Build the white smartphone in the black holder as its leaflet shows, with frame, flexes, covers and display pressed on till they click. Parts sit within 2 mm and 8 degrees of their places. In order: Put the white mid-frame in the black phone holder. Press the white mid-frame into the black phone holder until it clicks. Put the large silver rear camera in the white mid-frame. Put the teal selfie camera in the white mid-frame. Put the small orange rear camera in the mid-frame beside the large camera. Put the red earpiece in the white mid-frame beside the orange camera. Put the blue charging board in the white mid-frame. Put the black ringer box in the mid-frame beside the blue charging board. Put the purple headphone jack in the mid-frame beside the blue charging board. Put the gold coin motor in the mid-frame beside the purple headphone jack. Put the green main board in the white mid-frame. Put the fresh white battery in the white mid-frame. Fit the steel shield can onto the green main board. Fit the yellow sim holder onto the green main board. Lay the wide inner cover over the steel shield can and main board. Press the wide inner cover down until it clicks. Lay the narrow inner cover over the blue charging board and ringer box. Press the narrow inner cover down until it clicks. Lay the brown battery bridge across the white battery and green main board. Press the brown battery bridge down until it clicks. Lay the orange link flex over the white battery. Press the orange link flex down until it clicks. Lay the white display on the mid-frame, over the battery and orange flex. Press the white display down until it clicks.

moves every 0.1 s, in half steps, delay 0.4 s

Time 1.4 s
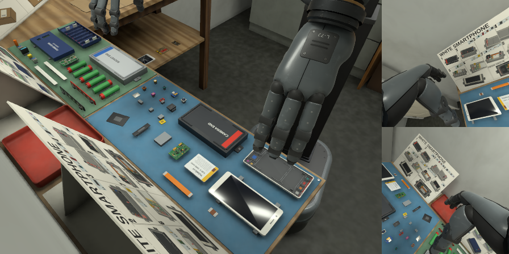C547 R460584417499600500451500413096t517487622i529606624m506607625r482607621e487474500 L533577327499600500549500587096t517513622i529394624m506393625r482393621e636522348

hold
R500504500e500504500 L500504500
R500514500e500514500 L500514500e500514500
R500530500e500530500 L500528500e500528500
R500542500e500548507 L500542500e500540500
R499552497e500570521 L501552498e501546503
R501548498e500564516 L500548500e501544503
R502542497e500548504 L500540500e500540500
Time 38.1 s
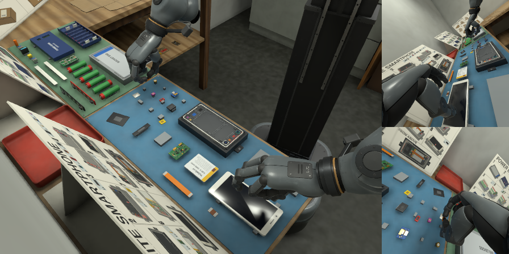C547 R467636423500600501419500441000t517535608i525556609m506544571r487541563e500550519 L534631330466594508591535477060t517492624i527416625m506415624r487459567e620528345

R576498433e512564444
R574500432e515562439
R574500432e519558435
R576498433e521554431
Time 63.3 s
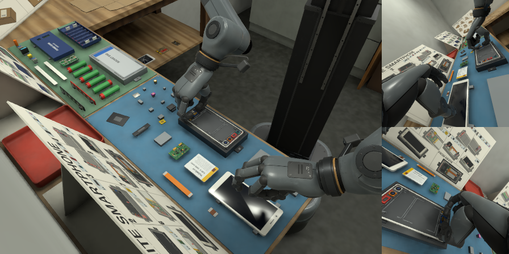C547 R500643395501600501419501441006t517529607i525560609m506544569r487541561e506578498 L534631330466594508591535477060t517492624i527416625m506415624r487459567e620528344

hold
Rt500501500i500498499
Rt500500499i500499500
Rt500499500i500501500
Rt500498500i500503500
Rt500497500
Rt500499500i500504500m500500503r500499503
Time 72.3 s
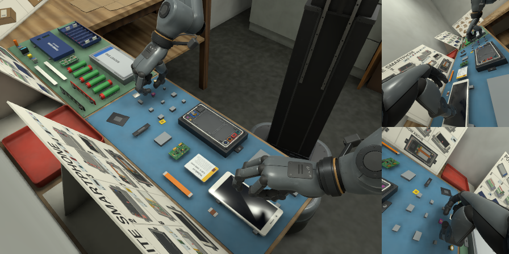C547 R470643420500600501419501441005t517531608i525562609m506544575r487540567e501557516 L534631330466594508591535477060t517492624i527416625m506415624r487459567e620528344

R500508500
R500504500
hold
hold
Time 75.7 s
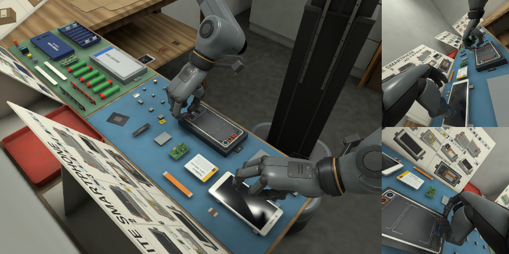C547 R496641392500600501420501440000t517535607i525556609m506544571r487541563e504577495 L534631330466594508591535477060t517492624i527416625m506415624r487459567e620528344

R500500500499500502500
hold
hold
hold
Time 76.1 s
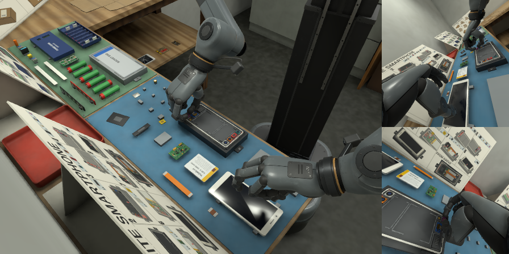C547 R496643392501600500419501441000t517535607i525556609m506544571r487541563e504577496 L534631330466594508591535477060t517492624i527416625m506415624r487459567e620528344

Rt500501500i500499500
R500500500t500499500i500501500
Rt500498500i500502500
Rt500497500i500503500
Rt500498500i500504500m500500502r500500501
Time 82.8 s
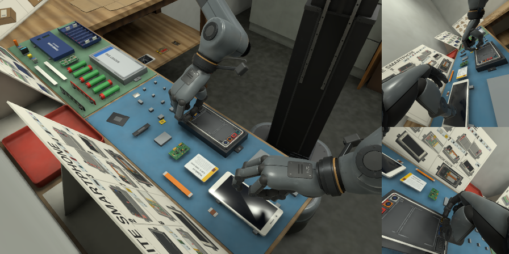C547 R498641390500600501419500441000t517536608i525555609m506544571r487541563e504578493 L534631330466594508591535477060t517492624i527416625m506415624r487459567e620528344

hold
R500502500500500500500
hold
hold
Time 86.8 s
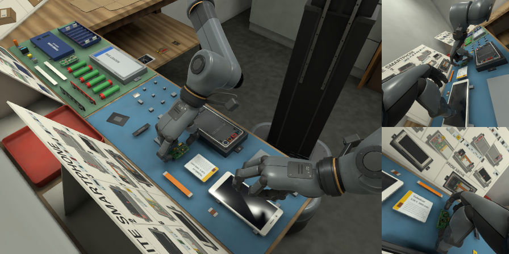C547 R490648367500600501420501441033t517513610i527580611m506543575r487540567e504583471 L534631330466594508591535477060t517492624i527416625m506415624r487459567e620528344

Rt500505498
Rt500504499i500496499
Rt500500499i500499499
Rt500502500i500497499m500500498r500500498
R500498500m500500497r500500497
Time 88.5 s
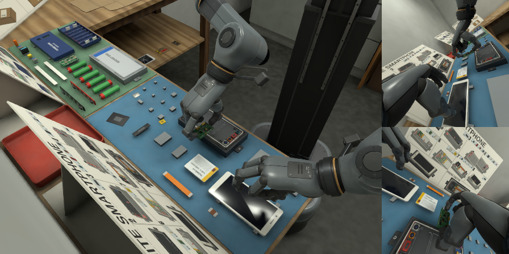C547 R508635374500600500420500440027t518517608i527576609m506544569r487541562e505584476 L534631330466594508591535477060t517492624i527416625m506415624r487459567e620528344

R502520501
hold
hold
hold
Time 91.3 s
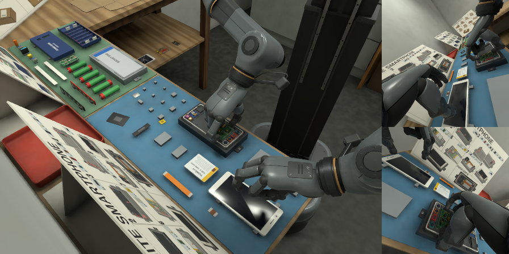C547 R519644379500600501421501438027t518516608i527576609m506544569r487541562e510587479 L534631330466594508591535477060t517492624i527416625m506415624r487459567e620528344

R494466490t500497503m500500502r500500502
R485462475m500500502r500500502
R473468454500502500500m500500502
R461484436
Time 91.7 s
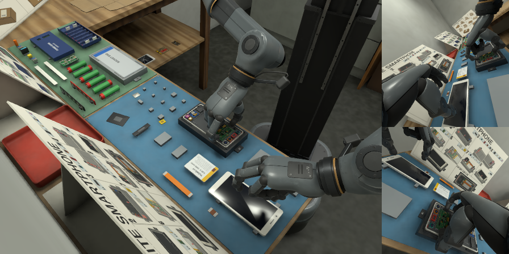C547 R519642379500600501421501439032t517513609i527579611m506543572r487540564e510587479 L534631330466594508591535477060t517492624i527416625m506415624r487459567e620528344

R455498426500502500500m500500501r500500501e489494436
R455500423
R460508433
R471526451
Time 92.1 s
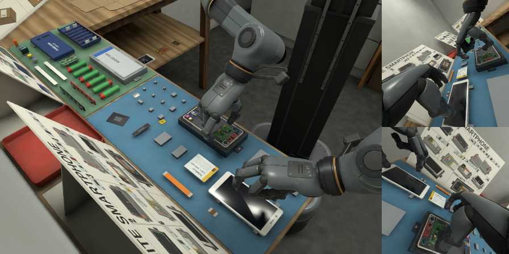C547 R515635372500600501421501439034t517511611i527581612m506543574r487540566e509586475 L534631330466594508591535477060t517492624i527416625m506415624r487459567e620528344

R482536471497502501500
R491534488
R499526497
R502514501500500500500
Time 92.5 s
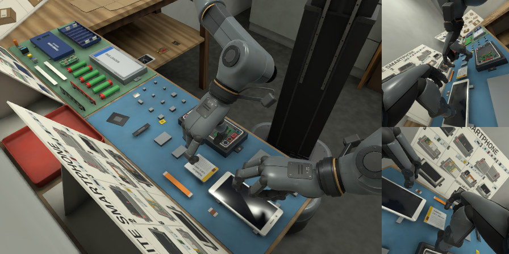C547 R506637356501600501420501440034t517511611i527581612m506543575r487540567e507585461 L534631330466594508591535477060t517492624i527416625m506415624r487459567e620528344

hold
R499500502
hold
hold
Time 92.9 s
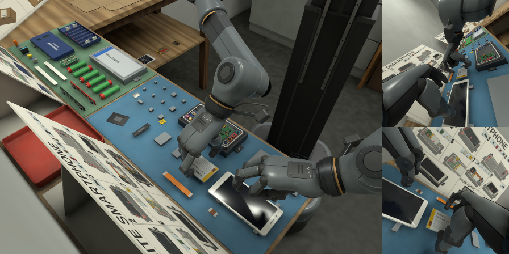C547 R504643354501600500420501440034t517511611i527581612m506543575r487540567e509586458 L534631330466594508591535477060t517492624i527416625m506415624r487459567e620528344

R500508500
R500518500
R500520500
R502516501
R502510501
hold
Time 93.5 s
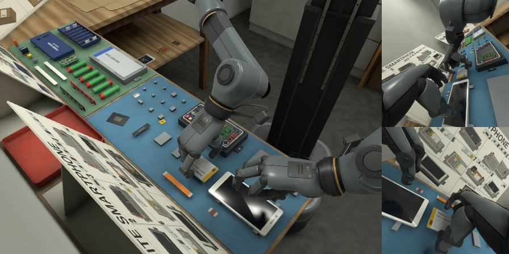C547 R504645354501600500420501440034t517511611i527581612m506543575r487540567e510586458 L534631330466594508591535477060t517492624i527416625m506415624r487459567e620528344

hold
hold
Rt500505496i500495496
hold
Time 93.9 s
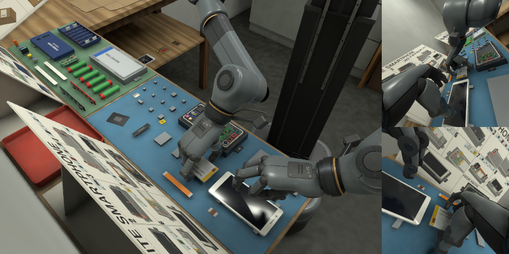C547 R504648354501600501420501441034t517511611i527581612m506543575r487540567e510587457 L534631330466594508591535477060t517492624i527416625m506415624r487459567e620528344

Rt500505497i500495497
Rt500500501i500500501
Rt500501502i500498501m500500498r500500498
Rm500500497r500500497
R500496500t500504499i500497499
R500482500m500500497r500500497
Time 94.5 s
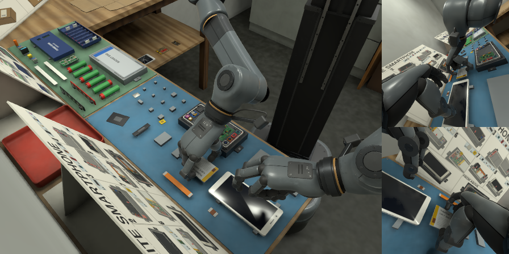C547 R504648354501600500420501440028t517516608i527577609m506543575r487540567e510587457 L534631330466594508591535477060t517492624i527416625m506415624r487459567e620528344

R498464503t500503498m500500497r500500497e486492504
R499444509m500500497e482490508
R504446525t501504498i500495498m500500497r500500497e484492523
R509466549t501504499m500500497r500501498e488498544
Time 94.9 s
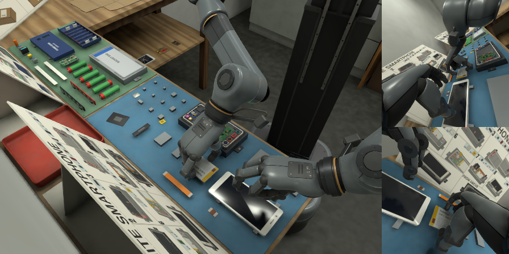C547 R504647354501600500420501440028t517516609i527576610m506543572r487540564e510586457 L534631330466594508591535477060t517492624i527416625m506415624r487459567e620528344

R510484571e491500564
R514494587e493498579
R515498594e495492585
R515500594e497486584
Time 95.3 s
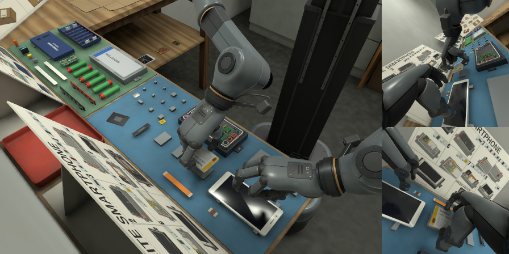C547 R505637356501600500420501440028t517516608i527577610m506544569r487540561e507585460 L534631330466594508591535477060t517492624i527416625m506415624r487459567e620528344

R514508580e502486573
R510520562e505488556
R507528539e506494534
R503528518e505500515
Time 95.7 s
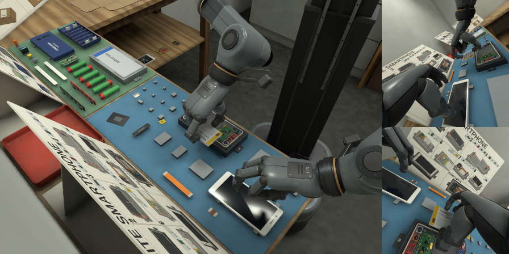C547 R507635374500600500420500440028t517516608i527577609m506543566r487541560e506584477 L534631330466594508591535477060t517492624i527416625m506415624r487459567e620528344

R501522505e503502502
hold
R500502500
hold
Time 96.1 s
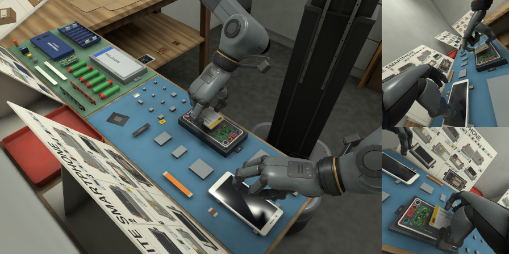C547 R510639387500600500420500440028t517516608i527577609m506543566r487541560e506582489 L534631330466594508591535477060t517492624i527416625m506415624r487459567e620528344

R500500500
hold
R501504498
R501506498
R501506498
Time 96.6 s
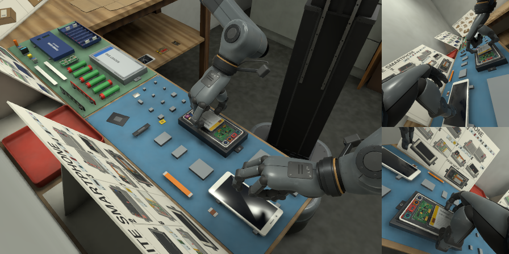C547 R510642388500600501420501440028t517516608i527577609m506543566r487541560e507582490 L534631330466594508591535477060t517492624i527416625m506415624r487459567e620528344

R500504500
hold
R499502502
hold
R500500500
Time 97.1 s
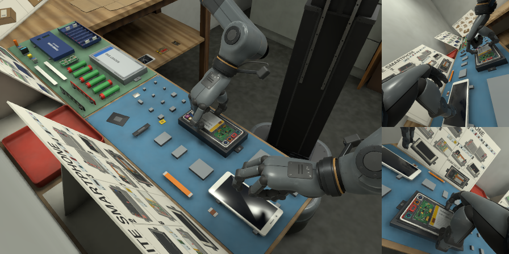C547 R510643388500600501420501440028t517516608i527577609m506543566r487541560e507582489 L534631330466594508591535477060t517492624i527416625m506415624r487459567e620528344

hold
hold
Rt500502500i500498500
Rt500499500i500499500
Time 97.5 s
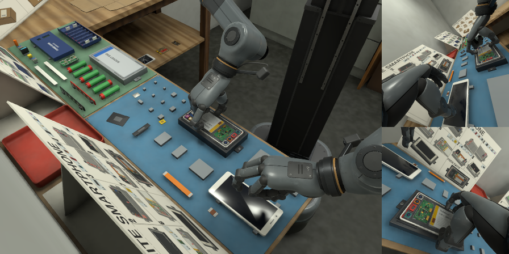C547 R510643388500600501420501440028t517516608i527577609m506543566r487541560e507582490 L534631330466594508591535477060t517492624i527416625m506415624r487459567e620528344

Ri500501500
Rt500498500i500502501
Rt500498501
Rm500500504r500499503
R500492500t500507499i500495499m500500508r500499507
R499478502t500511499i499489499
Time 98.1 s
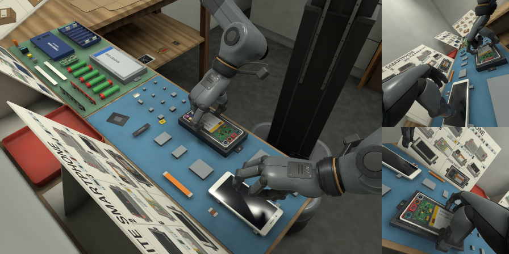C547 R510643388500600501420501440029t517515608i527577609m506543566r487541560e507582490 L534631330466594508591535477060t517492624i527416625m506415624r487459567e620528344

R488466509500504500500t500502500i500499500r500500504
R471462518500510500500t500499499i500498499
R451470532502514501500t500501499i500496499
R433486544503518499500t500503499e483468537
R420498551500518500500t500504500e484464544
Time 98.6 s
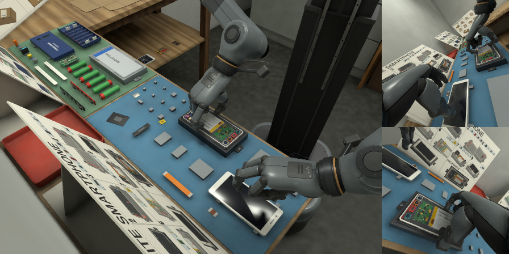C547 R510641388500600501420501440023t517519608i526574610m506543573r487540565e507582490 L534631330466594508591535477060t517492624i527416625m506415624r487459567e620528344

R413502554500518500500t500504500e487464546
R414502556500520500500t500501500i500499500e491464543
R415500555500520500500t500502499i500497499m500500498r500500498e492464537
R412500555500520500500t500501500i500500501m500500501r500500501e494466534
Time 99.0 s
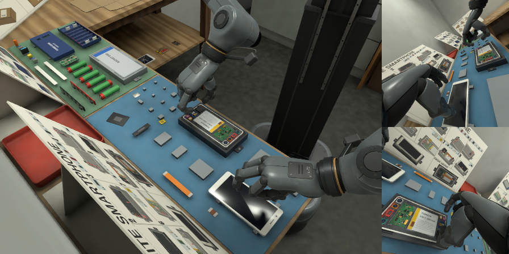C547 R500635394501600501414501448019t517521607i526569609m506543574r487540566e504577496 L534631330466594508591535477060t517492624i527416625m506415624r487459567e620528344

R412500555501520503500t500501500i500499500m500501500r500499500e495468529
R416502553501520503500i500502501m500500501r500500501e495472525
R421504552500518500500
R436514542500516500500m500500501
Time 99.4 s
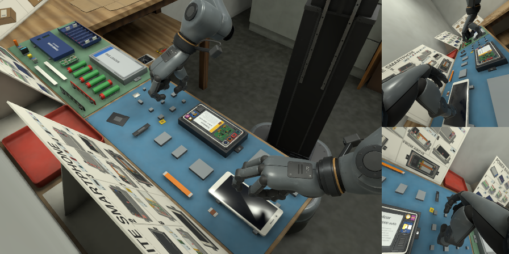C547 R482635406501600501408501461015t517524607i526566608m506544574r487540566e502569505 L534631330466594508591535477060t517492624i527416625m506415624r487459567e620528344

R456532528502514501500
R478542515501510503500
R493540505499508502500
R500528500
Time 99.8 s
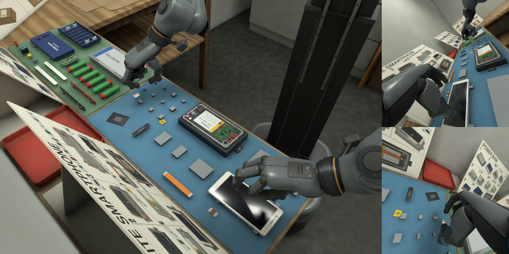C547 R463635418501600500403501475014t517525607i526567609m506544574r487540566e501563511 L534631330466594508591535477060t517492624i527416625m506415624r487459567e620528344

hold
hold
hold
R500512500
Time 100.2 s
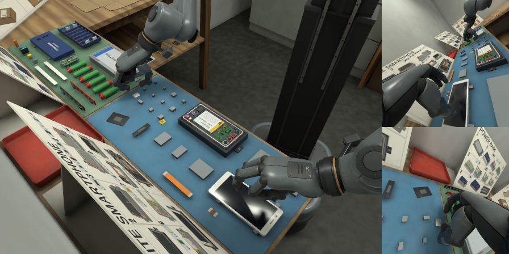C547 R457643422501600500401501483014t517525607i526567609m506544575r487540566e503566510 L534631330466594508591535477060t517492624i527416625m506415624r487459567e620528344

R500524500
R500526500
R500520500e499504495
R502512501
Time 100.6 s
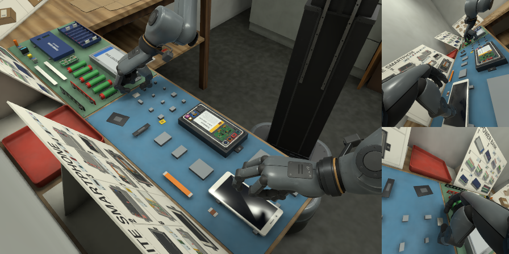C547 R457644422500600500401500484014t517525607i526567609m506544575r487540566e503567509 L534631330466594508591535477060t517492624i527416625m506415624r487459567e620528344

hold
hold
Rt500505500i500495500
R500502500
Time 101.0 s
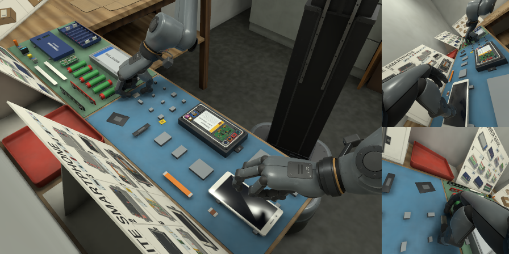C547 R457649422501600500401501484014t517525607i526567609m506544575r487540566e504569508 L534631330466594508591535477060t517492624i527416625m506415624r487459567e620528344

hold
Ri500495500
Rt500501500
R500502500t500501500i500495500
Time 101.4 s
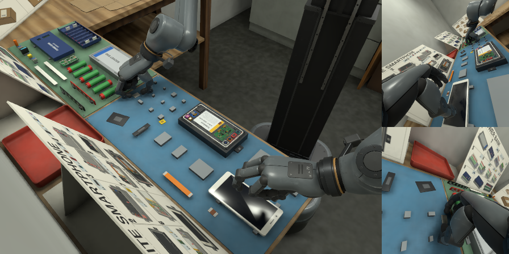C547 R457650422500600500401500484012t517527607i526565609m506544575r487540566e504569508 L534631330466594508591535477060t517492624i527416625m506415624r487459567e620528344

Rt500498500i500499500
Rt500499500m500500498r500500499
R502494501t500501499i500498499m500500497r500500498
R502476501500498500500r500500497
